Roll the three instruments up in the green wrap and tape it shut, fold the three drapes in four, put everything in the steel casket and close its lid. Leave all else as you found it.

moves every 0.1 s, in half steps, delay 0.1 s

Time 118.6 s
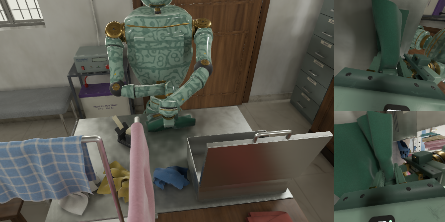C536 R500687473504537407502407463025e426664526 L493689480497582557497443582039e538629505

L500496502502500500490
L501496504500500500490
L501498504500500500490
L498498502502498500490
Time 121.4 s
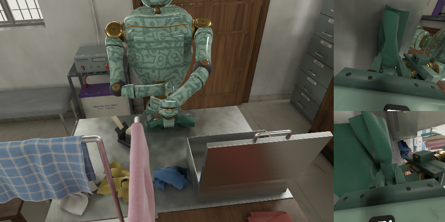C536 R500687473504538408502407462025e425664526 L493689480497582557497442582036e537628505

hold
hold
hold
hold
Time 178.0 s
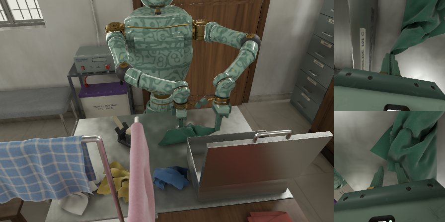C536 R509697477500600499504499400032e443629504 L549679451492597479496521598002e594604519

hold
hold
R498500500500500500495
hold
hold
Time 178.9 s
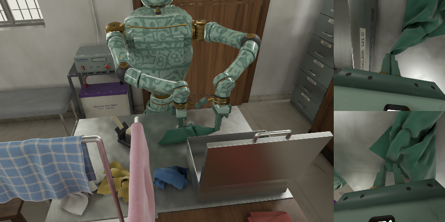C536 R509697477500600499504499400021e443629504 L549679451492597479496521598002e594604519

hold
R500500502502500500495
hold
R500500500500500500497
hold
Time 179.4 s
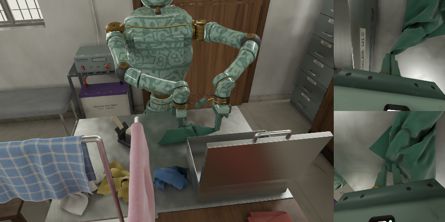C536 R509697477500600500504500400016e443629504 L549679451492597479496521598002e594604519

R498500500500500500497
hold
R500500502
hold
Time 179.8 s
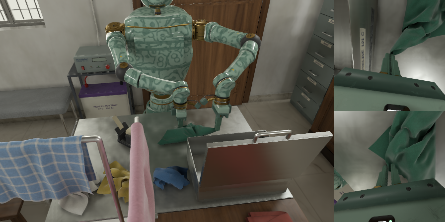C536 R509697477500600500504500400010e443629504 L549679451492597479496521598002e594604519

hold
hold
hold
hold
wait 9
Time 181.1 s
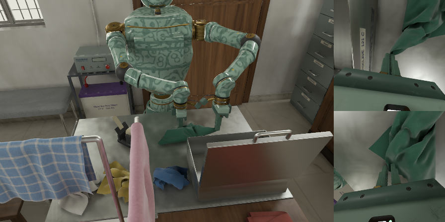C536 R509697477500600500504500400010e443629504 L549679451492597479496521598002e594604519

hold
hold
hold
hold
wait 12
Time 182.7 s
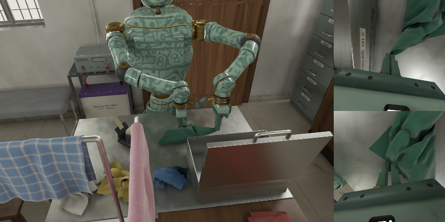C536 R509697477500600500504500400010e443629504 L549679451492597479496521598002e594604519

hold
hold
hold
hold
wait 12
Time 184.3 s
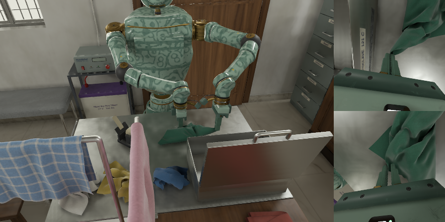C536 R509697477500600500504500400010e443629504 L549679451492597479496521598002e594604519

hold
R500500500500500500495
R500500500500500500495
hold
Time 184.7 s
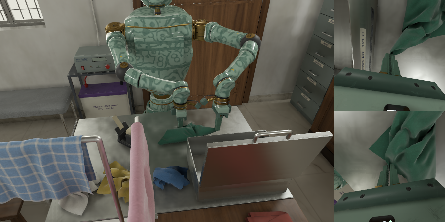C536 R509697477500600500504499400002e443629504 L549679451492597479496521598002e594604519

hold
hold
hold
hold
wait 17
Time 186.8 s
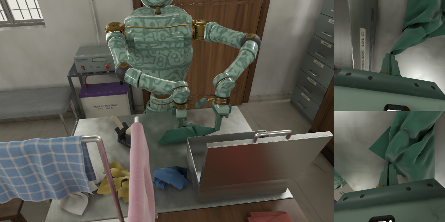C536 R509697477500600500504500400002e443629504 L549679451492597479496521598002e594604519

hold
hold
hold
hold
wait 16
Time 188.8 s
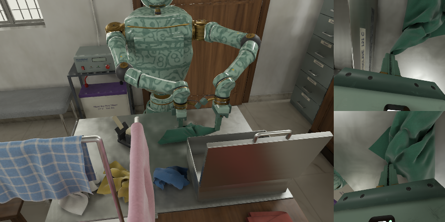C536 R509697477500600500504500400002e443629504 L549679451492597479496521598002e594604519

hold
hold
hold
hold
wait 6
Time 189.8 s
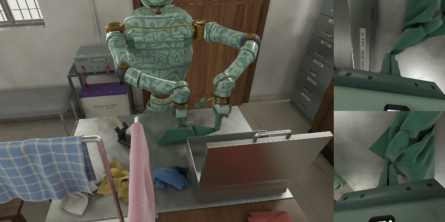C536 R509697477500600500504500400002e443629504 L549679451492597479496521598002e594604519

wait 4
R498486500
R497470496
R495462495
R497464496500500502500
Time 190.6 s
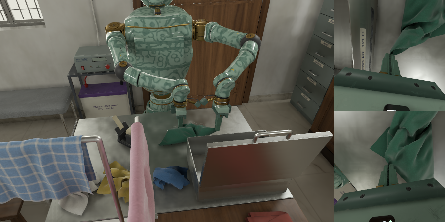C536 R509693476500600500504500400002e443627503 L549679451492597479496521598002e594604519

R497464496
R497464494
R492466485496500501500
R488466475494500499500
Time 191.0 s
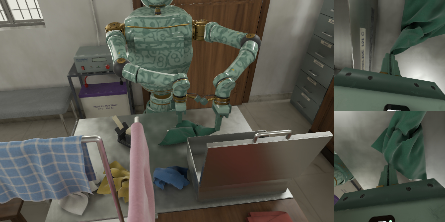C536 R508685475500600499505499400002e442623502 L549679451492597479496521598002e594604519

R488468471492500499500
R488468471490500499500
R488468471490500499500
R488468471492500501500
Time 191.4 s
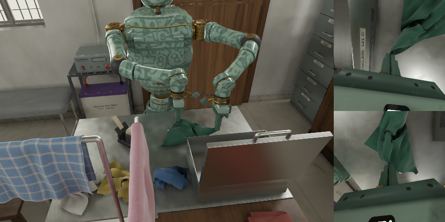C536 R505678468500600492505492400002e439619500 L549679451492597479496521598002e594604519

R488468471492500501500
R488470471490500499500
R487478468490500499500
R489486463490500499500
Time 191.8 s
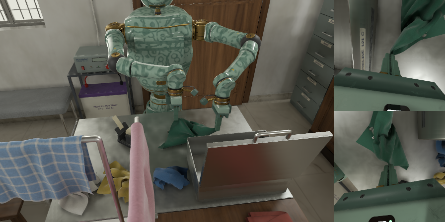C536 R503672462500599486505486401002e437615499 L549679451492597479496521598002e594604519

R490490459488500500500
R490490457488500500500
R490490459490500499500
R491492463490500499500
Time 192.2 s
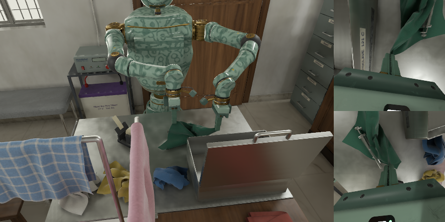C536 R500670452500598478504478403002e437614499 L549679451492597479496521598002e594604519

R495494477492500499500
hold
hold
hold
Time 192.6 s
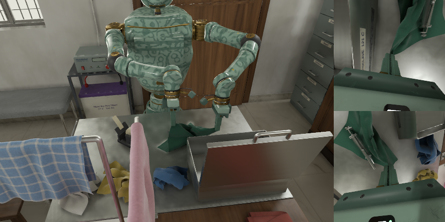C536 R499669448501597474504474404002e437614499 L549679451492597479496521598002e594604519

hold
hold
hold
hold
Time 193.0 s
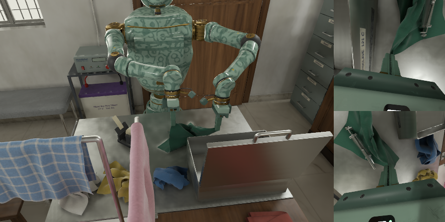C536 R499669448501597474504474404002e437614499 L549679451492597479496521598002e594604519

hold
hold
R491508495 L502498498498500498500
R480516491 L501496494
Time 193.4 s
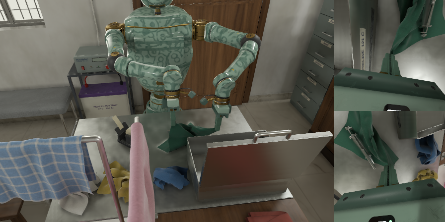C536 R499669448501597474505474404002e437614499 L549679451492597479496521598002e594604519

R476520489 L499496492496500501500
R478518489 L499496492496500501500e498494498
R480518489 L501496492496500499500
R478518489 L501494492496500499500
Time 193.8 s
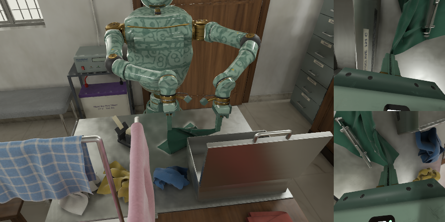C536 R495673446501597474504474404002e434616499 L549679449492597477496523597002e594604519

R476520489500502498500 L501496494
R478516489 L501496494496500501500
R487510494 L501498496
hold
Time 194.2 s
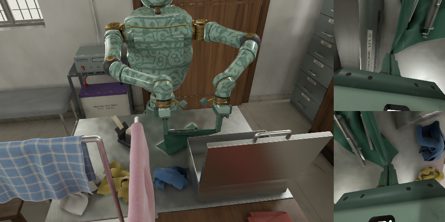C536 R490678443502597474503474403002e431619499 L549678447492596474496526596002e594603518

hold
hold
hold
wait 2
R499510496496500501500 L500512498496498499500
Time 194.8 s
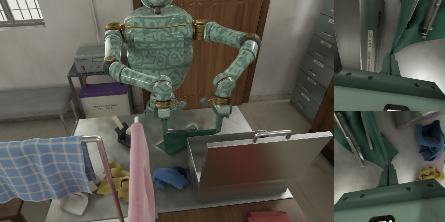C536 R490678443502597474504474404002e431619499 L549678447492596474496526596002e594603518

R499522494492500501500 L499524496494498499500
R499528492490500501500 L501528494492500499500
R499528492490500499500 L501528494490500497500
R501528494490498499500 L499528496490500497500
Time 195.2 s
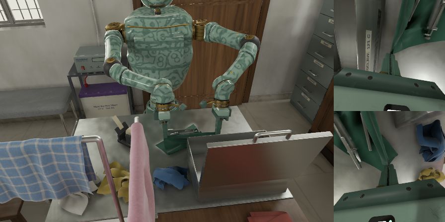C536 R490682442501595470504470405002e431621500 L549682446493595470496530595002e594606518

R499526492490498501500 L499528494490500499500
R501526492490500501500 L499528494492500499500
R501528494490500499500 L499528494492500499500
R499528492490500499500 L499528494490500499500
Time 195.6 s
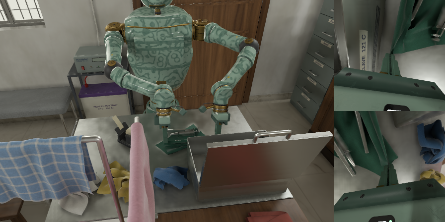C536 R490688440501593463505463407002e431625501 L549688444493593463496537593002e593610518

R499524494492500499507 L499524494490500499507
R502514498 L500514498
R500504500498500500500e502496500
R500498500498500500497
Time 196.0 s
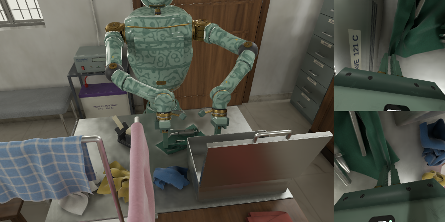C536 R490693439502591458504458409009e431628502 L549693443494591458496542591009e593613518

hold
R500498502500500500507
hold
hold
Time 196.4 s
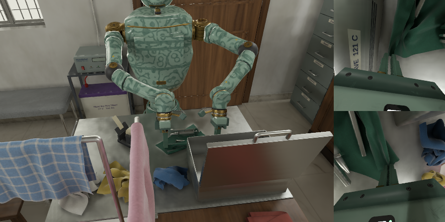C536 R490694438501590457504457410003e431627501 L549694443494591458496542591009e593613518

R500498500500500500497
hold
R500500502500500500511 L500500500500500500507
hold
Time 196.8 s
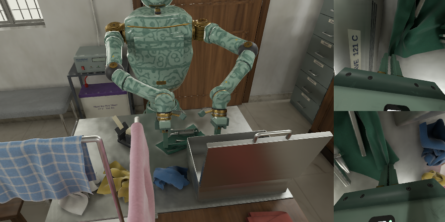C536 R490694438501591458505458410002e431627501 L549694443494591458496542591009e593613518

hold
R500498500
R500498500500500500508 L500498502500500500508
hold
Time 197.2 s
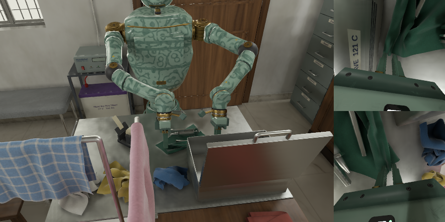C536 R490694438501591458505458410016e432627501 L549694443494591458496542591016e593613518

R500494502500500500506 L500494502500500500506
R497472507504500499500 L499472506504500499500
R495450511510500501506 L498448512508500501506
R494440513512500500500 L498438516510500501500
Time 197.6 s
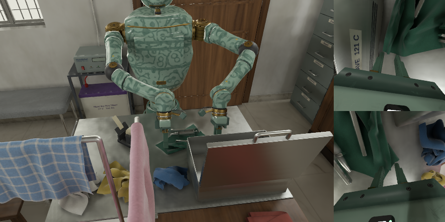C536 R490691439501591459505459409030e431626501 L549691444494591459496541591030e593612519

R496440513510500501500 L500442514512500500500e504460501
R497464508506500501500 L499464508
R498488502
hold
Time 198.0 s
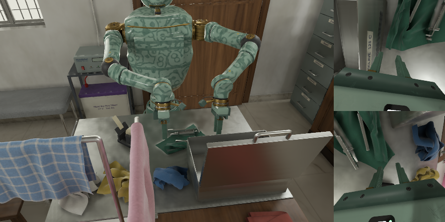C536 R489680441501594465505465406036e429621499 L549680446493594465496535594036e595605519

hold
R497494507504500501500 L495494519506488501500
R494488511508500503500 L489488534510476503500
R492486513508502503500 L486486540510472503500
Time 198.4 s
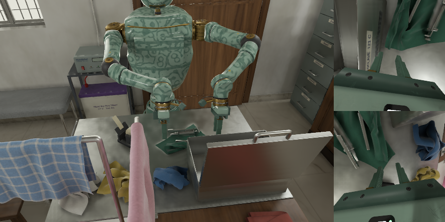C536 R489680441501594466505466406036e429620499 L549680447494594466495534594036e595604519

R494488513508502503503 L486490540512472502503
R494490513508500503500 L486490540513472504500
R494488513508500503500 L486488540513472504500
R494488513508502503500 L486488540512470502500
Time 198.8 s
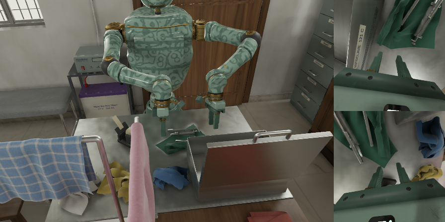C536 R488677444499596473505473404039e429618499 L545678456498597474472524593039e594600519

R494488513508502503500 L484488541512472502500
R494488511508500503500 L486488540513472504500
R492488511508500503500 L486488540513472504500
R494488513509500505500 L486488540512472502500
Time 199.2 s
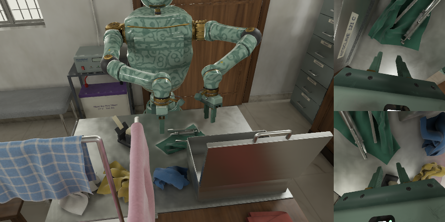C536 R487675446497598478504478402039e429617499 L542675464500598482454516587039e594597519

R494488513509502505500 L484488541512472502500
R494488513510502503500 L484488541512472502500
R494486513510500503500 L486488540513472504500e494480499
R494486513508500503500 L485486538513472504500e494476501
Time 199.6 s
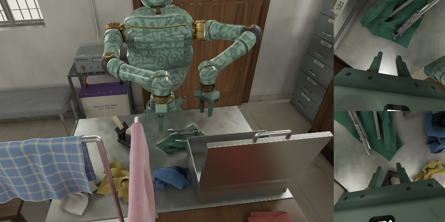C536 R485673449494599486504486401039e429615498 L539673474501600492434507575039e593593519

R494490513507500503500 L485488538512476502500
R495492509504500501500 L489492524508486501500
hold
L500500500
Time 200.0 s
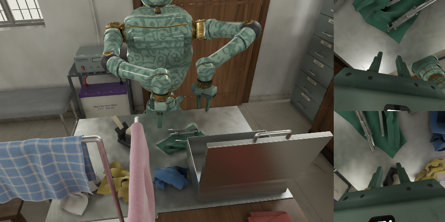C536 R484670451492599491505491400039e429613498 L536670481500600500422500563039e592589519

hold
R500502502500502500497 L498500502500498500497
R499516496502504498497 L490514499500486500500
R501530490505506495500 L479530495498476500497
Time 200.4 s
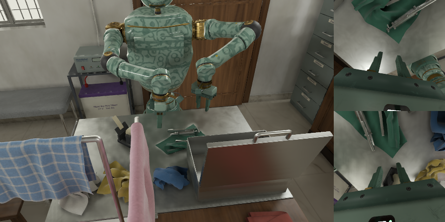C536 R484671451492599491504491400035e430613498 L536671481500600501421500562036e592589519

R500536488505508495500 L475536494498472500500
R500536488505508495495 L475536496500470502496
R501536490505508495500 L473536496500470502500
R502536488505508493496 L475536496498470500496
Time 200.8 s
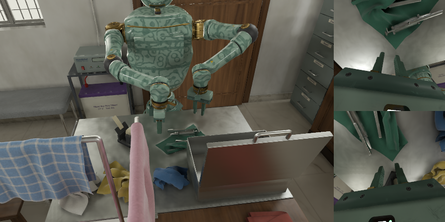C536 R484678449495600496498496400030e433617499 L531678479500600501411499545028e587592515

R500536488503508493500 L475536496498470500500
R501534490503508495500 L477534495498472500500
R501532494 L484532498500484500500
R501528496 L496530499
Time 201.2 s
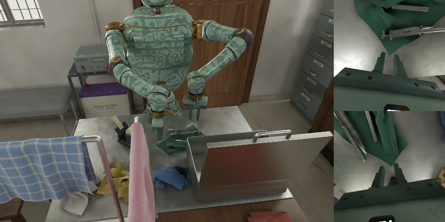C536 R484686446499600500492500400026e438621501 L525686478500600500403500523024e581595510

R500528500 L500528500
R500528502 L500528502
R500526500 L500528502
R500524500 L500526502
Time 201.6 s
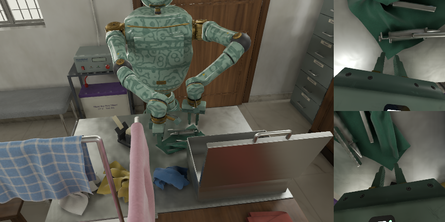C536 R484692446499600500492500400026e442624503 L525692478500600500402500521024e579600509

R500516500 L500516500
hold
hold
hold
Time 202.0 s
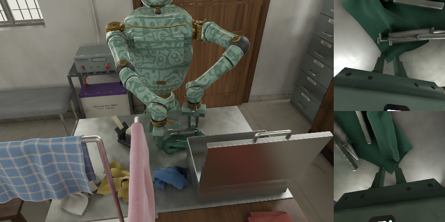C536 R484697446499600500492500400026e444626504 L525697478500600500402500522024e578602509

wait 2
R500500502 L500500502
R500502502 L500502502
R500504502 L500504500
R500504500 L500504500
R500504500
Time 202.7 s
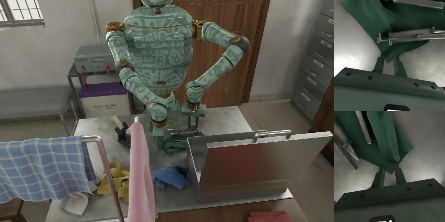C536 R484697446499600500492500400026e444626504 L525697478500600500402500522024e578603509

R500506500 L500506502
hold
R498504500500500500497 L500504502500500500497
hold
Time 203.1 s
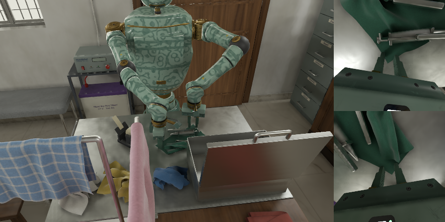C536 R484697446499600500492500400027e446626504 L525697478500600500402500522024e578603509

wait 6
R498506500
hold
R498504500 L500506500
hold
L500504502
hold
hold
hold
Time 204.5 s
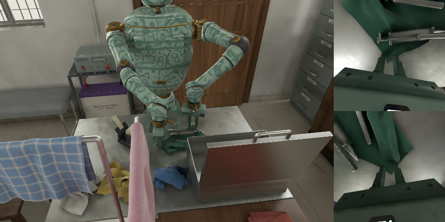C536 R484697446500600500492500400024e445626504 L525697478500600500402500522022e578603509

hold
hold
R498506500
hold
R498504500 L500506500
hold
hold
L500504500
R498506500
hold
hold
R498504500
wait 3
R498506500
L500506502
hold
R498504500 L500504500
hold
hold
R498506500500500500500
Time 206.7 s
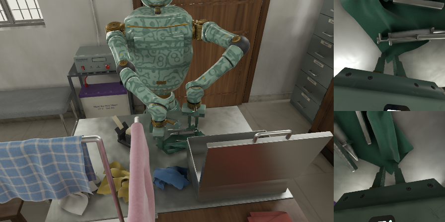C536 R484697446500600500492500400024e445626504 L525697478500600500402500522021e578603509

hold
L500506502
R498504500
hold
L500504502
R498506500
hold
R498504502
L500506500
hold
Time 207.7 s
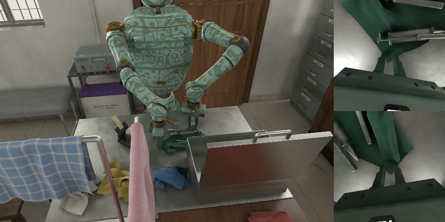C536 R484697446500600500492500400024e444626504 L525697478500600500402500522021e578603509

R498506500 L500504502
hold
R498506500500500500496 L500504500500500500497
hold
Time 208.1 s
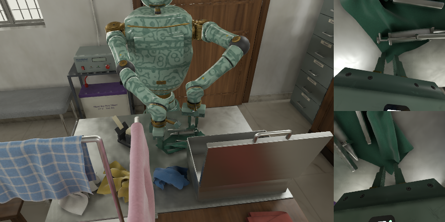C536 R484697446500600500492500400024e445626504 L525697478500600500402500522021e578603509

R498504500 L500506500
hold
R500506500500500502497 L500504502500500500497
hold
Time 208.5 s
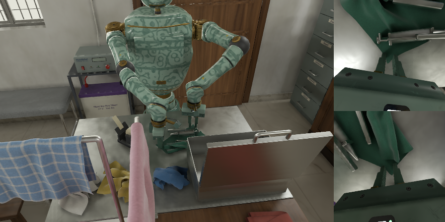C536 R484697446500600500492500400017e444626504 L525697478499600499402500522016e578603509

R498506502500500500497
R498504502
L500506500
R498506500
